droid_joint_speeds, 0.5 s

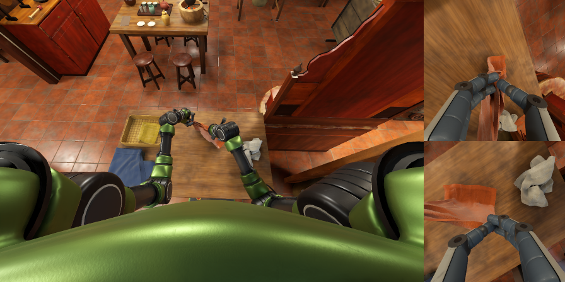R joints -27 -6 115 11 -71 140, 460 -42 1051, 21 -16 -97, -48 -88 4, 0, tips 0 -5 144, 12 -4 143, -12 6 146. L joints 0 3 92 42 -52 128, 597 139 1003, 26 -19 -95, 74 -59 32, 0, tips 0 13 144, 12 -1 146, -12 -3 146. Torso joints 827. Base. Head 0 66. Camera 93 0 1810, 41 0 -91, 0 -100 0

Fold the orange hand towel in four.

[-0.28, -0.13, -0.14, -0.08, 0.25, 0.09, 1.00, 0.000, 0.000, 0.000, 0.000, 0.000, 0.000, 0.000, 0.000, 0.000, 0.18, -0.19, -0.06, 0.34, 0.05, -0.46, 1.00, 0.000, 0.000, 0.000, 0.000, 0.000, 0.000, 0.000, 0.000, 0.000, 0.000, 0.000, 0.000, 0.000, 0.00, 0.00]
